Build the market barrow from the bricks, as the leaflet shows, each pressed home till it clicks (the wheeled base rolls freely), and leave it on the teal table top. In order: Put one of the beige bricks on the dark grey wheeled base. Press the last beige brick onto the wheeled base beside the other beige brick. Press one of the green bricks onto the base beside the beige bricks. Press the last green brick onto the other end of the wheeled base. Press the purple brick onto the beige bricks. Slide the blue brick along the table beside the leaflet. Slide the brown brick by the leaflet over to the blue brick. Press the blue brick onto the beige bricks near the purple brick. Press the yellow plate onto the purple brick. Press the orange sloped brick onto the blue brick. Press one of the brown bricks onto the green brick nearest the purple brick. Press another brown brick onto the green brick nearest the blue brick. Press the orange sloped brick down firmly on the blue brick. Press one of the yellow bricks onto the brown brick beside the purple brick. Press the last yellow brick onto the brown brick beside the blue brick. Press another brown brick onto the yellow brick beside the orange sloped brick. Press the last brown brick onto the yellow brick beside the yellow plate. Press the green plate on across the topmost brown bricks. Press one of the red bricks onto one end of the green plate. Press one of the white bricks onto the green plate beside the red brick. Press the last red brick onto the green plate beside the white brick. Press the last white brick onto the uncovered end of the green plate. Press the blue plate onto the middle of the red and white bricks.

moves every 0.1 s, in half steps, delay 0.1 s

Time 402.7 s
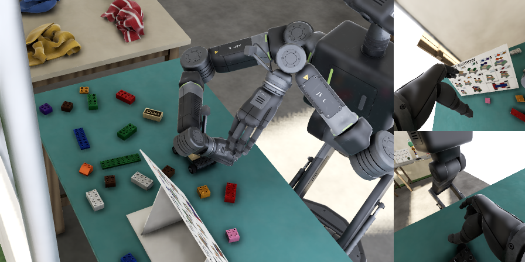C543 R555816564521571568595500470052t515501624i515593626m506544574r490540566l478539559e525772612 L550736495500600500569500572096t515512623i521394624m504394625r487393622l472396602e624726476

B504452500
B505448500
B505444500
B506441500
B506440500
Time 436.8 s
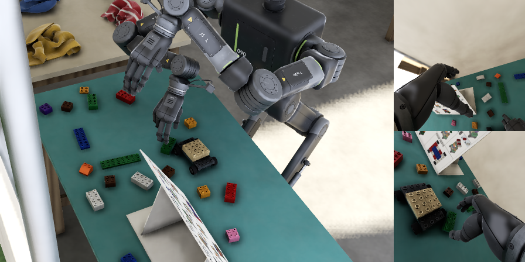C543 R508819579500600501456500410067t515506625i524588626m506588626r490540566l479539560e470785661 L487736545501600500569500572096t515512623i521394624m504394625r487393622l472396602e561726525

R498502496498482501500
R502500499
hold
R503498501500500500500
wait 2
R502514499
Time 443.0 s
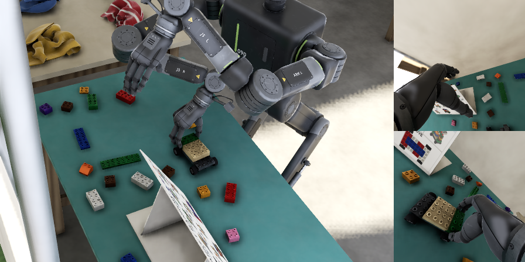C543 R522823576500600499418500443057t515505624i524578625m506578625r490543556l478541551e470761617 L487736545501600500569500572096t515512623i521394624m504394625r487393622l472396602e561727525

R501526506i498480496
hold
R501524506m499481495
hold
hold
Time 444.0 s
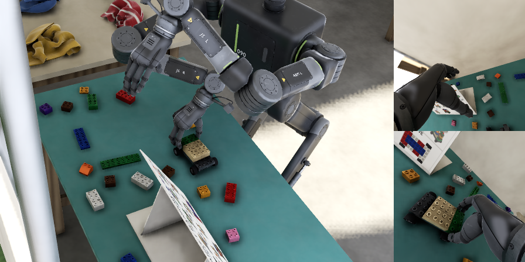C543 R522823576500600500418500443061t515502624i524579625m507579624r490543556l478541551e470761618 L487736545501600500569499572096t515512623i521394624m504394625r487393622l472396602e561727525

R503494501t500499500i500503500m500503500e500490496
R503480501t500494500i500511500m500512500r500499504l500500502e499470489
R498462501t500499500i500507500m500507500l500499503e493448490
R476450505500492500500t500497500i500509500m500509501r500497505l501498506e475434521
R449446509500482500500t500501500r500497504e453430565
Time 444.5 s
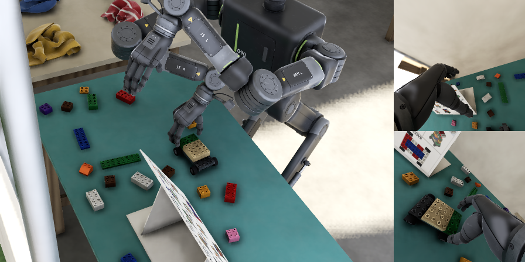C543 R521818576500600500418500443074t515499624i524588625m507588625r490542560l478541554e470756616 L487736545501600500569500572096t515512623i521394624m504394625r487393622l472396602e561726525

R418462515500472500500t500502500r500498504l500500503e438436616
R397482521500466500500r500500502l500500502e440444653
R387498523500464500500r500500502l500500502e456456667
R387502523500464500500e474466668
R389506527500462500500r500501502e492476664
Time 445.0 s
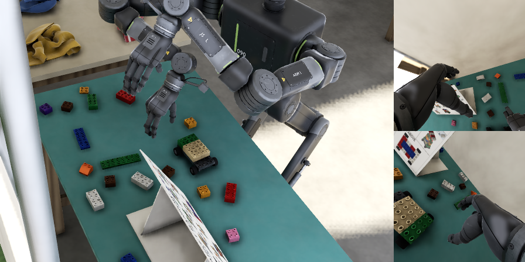C543 R498813580500600501435501424077t515500624i524593625m507592626r490539564l478539559e458741644 L487736545501600500569500572096t515512623i521394624m504394625r487393622l472396602e561726525

R391508532498460501500e507484654
R396510541498460501500e517486643
R400510550500460500500e526498625
R408508557500462500500e531502611
R415508563500462500500e532504591
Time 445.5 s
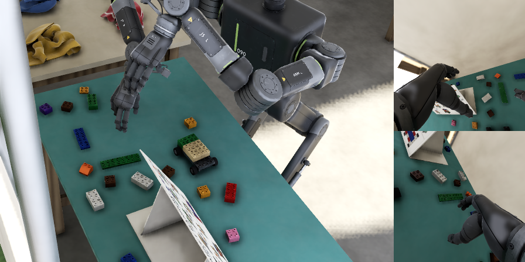C543 R471816590501600501464501407077t515500624i524593625m507592626r490540566l478539559e460737680 L487736545501600500569500572096t515512623i521394624m504394625r487393622l472396602e562726525

R426506567498464501500e533504577
R434506567498466501500e532510567
R441506571500468500500e532520558
R442506574500468500500e531524552
R445508580500466500500e530520543
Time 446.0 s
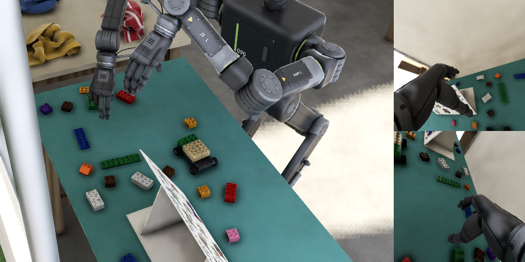C543 R455817605501600500489500401077t515500624i524593625m507592626r490540566l478539559e468739700 L487736545500600500569500572096t515512623i521394624m504394625r487393622l472396602e562726525

R445506580498466501500
R446504577500468500500
R455504564501472502500
R466504550501478502500
R481500529
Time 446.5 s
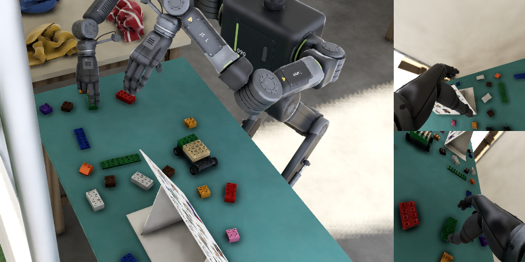C543 R441820624501600500516500401077t515500624i524593625m507592626r490540566l478539559e473742707 L487736545501600500569500572096t515512623i521394624m504394625r487393622l472396602e562726525

R494498512500494500500
hold
hold
hold
R504512500
R504528500
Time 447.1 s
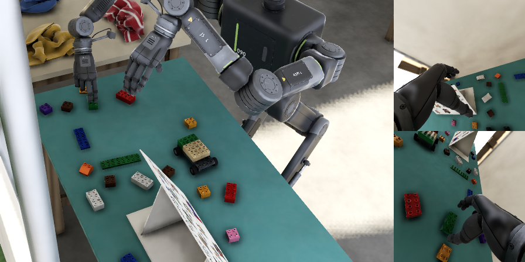C543 R438820628500600500522500402077t515500624i524593625m507592626r490540566l478539559e473742708 L487736545501600500569500572096t515512623i521394624m504394625r487393622l472396602e562727525

R504540500
R502540499
R502532499
R503522501501502502500t500504500i500497500m500498500
Rt500506500i500495500m500495500
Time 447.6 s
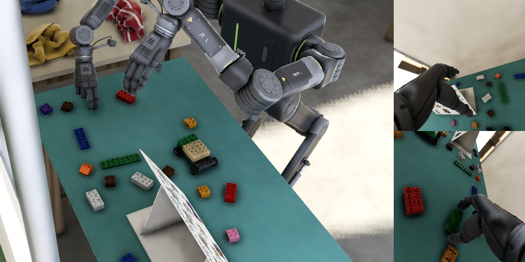C543 R438829628501600500522500402077t515500624i524593625m507592626r490540566l478539559e471744704 L487736545501600500569500572096t515512623i521394624m504394625r487393622l472396602e562727525

R504502500t500506500i500495500
Rt500506500i500495500m500495500
Rt499506500i500495500m500495500
R502496499t499505500i500495500m500495500
Rt499500500i500499500m500499500
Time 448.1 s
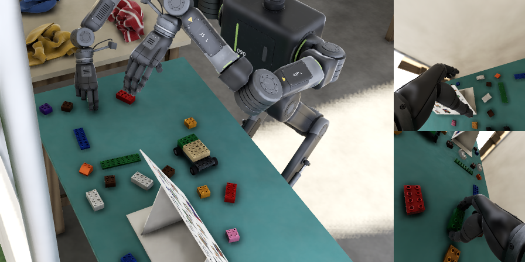C543 R438831628500600500521500402062t515509624i524586625m507586626r490540566l478539559e471744704 L487736545501600500569500572096t515512623i521394624m504394625r487393622l472396602e562726525

Rt501510500i500496500m500496499r500500499
Rt502520498i499492499m499492498r500500497l501500498
Rt502527496i499488499m499488497
R503494501r500500497l501500497
R503476501t502526496i499486499m500487498r500500497
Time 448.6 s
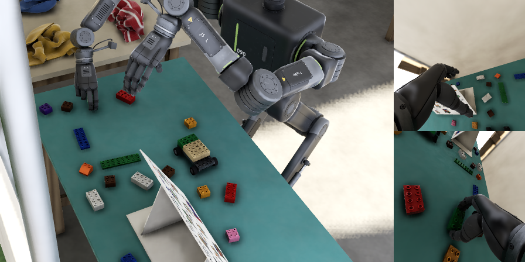C543 R438831628500600500521500402058t515511624i523584625m506584625r490540564l479540558e471744704 L487736545501600500569500572096t515512623i521394624m504394625r487393622l472396602e562727525

R502452499r500500497l500500498
R504420498500498500500r500500497l500500498
R509396496500496500500
R519388489500490500500r500501497l500501498
R533394477500482500500
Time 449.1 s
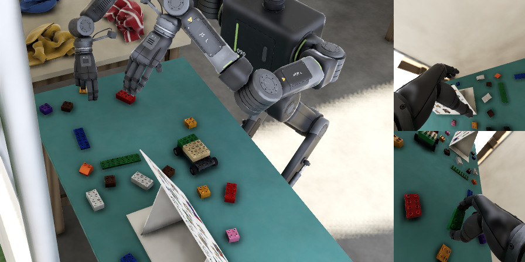C543 R439817628500600500523500403058t515511624i523584625m506584625r490540560l479540554e474742709 L487736545501600500569500572096t515512623i521394624m504394625r487393622l472396602e562727525

R554414461502470499500t501526496l500501498
R572436448502460499500r499501498l500501498
R585464437500452500500
R592488434499450498500e464484448
R596506432499448498500r500502499e460484435
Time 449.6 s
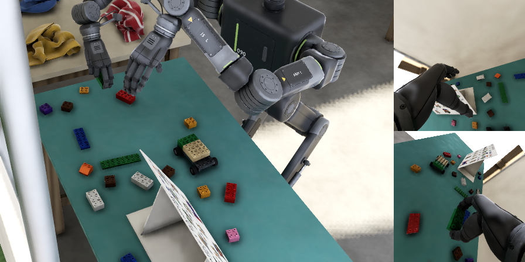C543 R452798618499600500548501412058t515511624i523584625m506584625r490541556l478541551e472740706 L487736545501600500569500572096t515512623i521394624m504394625r487393622l472396602e562727525

R594512433500448500500e459486424
R595516435500448500500e460488417
R595516435499448498500
R595516435499448498500
R597516434499448498500
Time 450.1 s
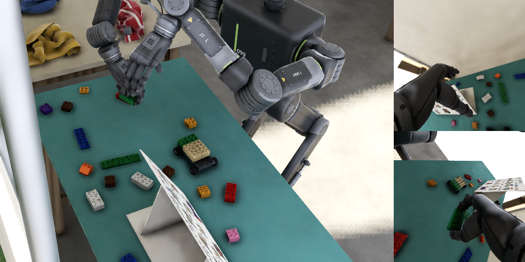C543 R475801601500600500582500442058t515511624i523584625m506584625r490543556l478542551e462737686 L487736545501600500569499572096t515512623i521394624m504394625r487393622l472396602e561727525

R595516435500448500500
R593516435498450501500e488502373
R594516433498448501500e497502368
R594516433500448500500e508508363
R597516434499448498500e518514363
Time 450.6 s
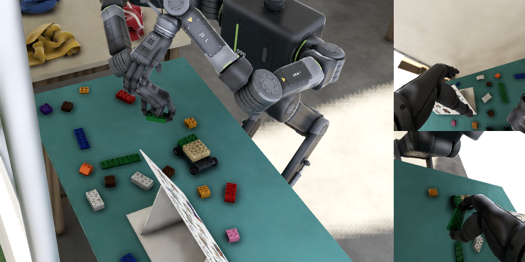C543 R498806584500600500599500484058t515511624i523584625m506584625r490543556l478542551e457737656 L487736545501600500569500572096t515512623i521394624m504394625r487393622l472396602e561726525

R595516435499448498500e532518363
R594516433498448501500e544520366
R593516435498448501500e557522369
R590516439500452500500e567522375
R581512443500456500500e570520391
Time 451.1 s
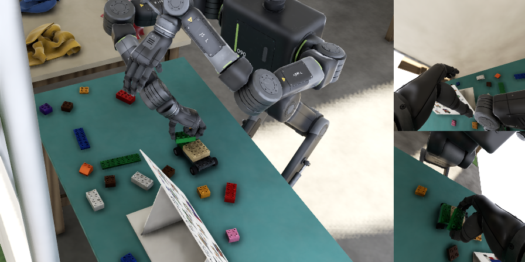C543 R522811567500600500596500529058t515511624i523584625m506584625r490543556l478542551e466742621 L487736545501600500569499572096t515512623i521394624m504394625r487393622l472396602e561726525

R570512451500462500500e565518413
R553508463498472501500e554514437
R531504481497484499500e532508465
hold
hold
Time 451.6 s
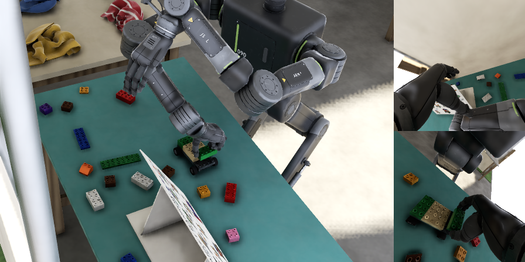C543 R537813556500600501584500555058t515511624i523584625m506584625r490543556l478542551e480745602 L487736545501600500569500572096t515512623i521394624m504394625r487393622l472396602e561726525

hold
hold
hold
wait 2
R498496501
hold
